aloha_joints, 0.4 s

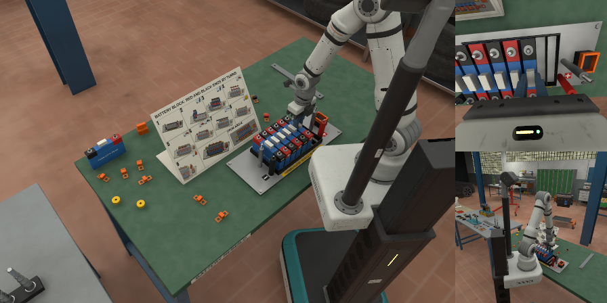R joints -40 22 139 0 19 4, 326 219 118, 1 0 -100, 59 -81 0, 16. Torso joints 593. Base. Camera -640 568 1117, 65 -5 -76, -8 -100 -1
[-0.690, 0.388, 2.423, -0.008, 0.324, 0.065, 0.14, 0.593, 0.000, 0.000, 0.000]

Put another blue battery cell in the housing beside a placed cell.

[-0.689, 0.391, 2.424, -0.008, 0.320, 0.064, 0.28, 0.593, 0.000, 0.000, 0.000]
